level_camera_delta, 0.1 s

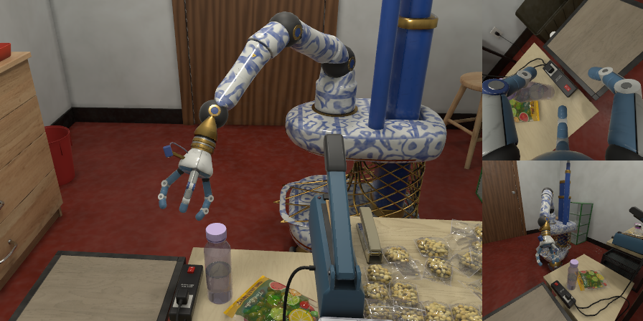R -158 622 929, -31 72 -63, -20 60 78, 90, tips 0 -53 147, 46 26 147, -46 26 147. Camera 813, -1 47 88, 100 2 0

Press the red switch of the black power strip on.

R493523489499499500500t500500500i500500500m500500500
